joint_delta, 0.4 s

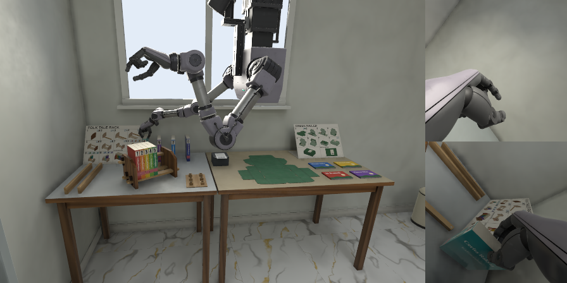R joints 40 22 39 13 -40 -19, 644 -551 977, 2 -28 -96, 100 -2 3, 21, tips 15 29 124, 22 65 125, 5 65 125, -11 40 61, -27 38 55. L joints 32 13 132 6 -75 0, 578 315 1442, 78 11 -62, -63 11 -77, 12, tips 15 -27 124, 22 -65 126, 5 -43 74, -11 -40 66, -27 -38 59. Torso joints 638. Base. Camera 449 1181 1438, -18 -94 -28, -98 18 2

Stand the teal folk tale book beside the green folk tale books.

R377510849512293546485t504530487i499486495m500485493r500501497l500501497 L500499500499501499501i500500501m500500500r500500499l500500499
